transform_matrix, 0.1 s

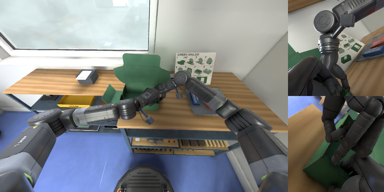R 541 -92 30, 11 -1 -99, 10 99 0, 8, tips 15 38 122, 20 60 125, 4 61 125, -13 61 122, -28 59 109. L 491 -78 91, 43 -40 -81, -58 56 -59, 0, tips 21 -44 80, 17 -48 124, 6 -44 74, -10 -40 66, -23 -38 60. Base. Head 0 42. Camera 125 -1 520, 68 0 -74, 0 -100 0
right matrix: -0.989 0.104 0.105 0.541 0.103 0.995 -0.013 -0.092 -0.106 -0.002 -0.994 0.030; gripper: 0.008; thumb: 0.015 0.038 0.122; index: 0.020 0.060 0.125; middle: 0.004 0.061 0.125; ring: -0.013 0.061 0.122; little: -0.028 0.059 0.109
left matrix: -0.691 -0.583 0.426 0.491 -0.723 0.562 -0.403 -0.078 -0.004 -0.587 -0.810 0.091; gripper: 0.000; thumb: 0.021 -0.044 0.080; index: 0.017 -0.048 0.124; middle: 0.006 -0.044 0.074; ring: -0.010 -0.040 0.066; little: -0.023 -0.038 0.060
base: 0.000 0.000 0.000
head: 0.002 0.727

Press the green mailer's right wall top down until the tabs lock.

right matrix: -0.989 0.107 0.103 0.541 0.106 0.994 -0.012 -0.091 -0.104 -0.001 -0.995 0.028; gripper: 0.000; thumb: 0.019 0.062 0.111; index: 0.020 0.042 0.117; middle: 0.004 0.054 0.121; ring: -0.012 0.057 0.121; little: -0.028 0.058 0.109
left matrix: -0.691 -0.584 0.426 0.491 -0.723 0.562 -0.403 -0.075 -0.004 -0.586 -0.810 0.080; thumb: 0.021 -0.045 0.081; index: 0.017 -0.048 0.125; middle: 0.006 -0.044 0.075; ring: -0.010 -0.040 0.067; little: -0.022 -0.038 0.061
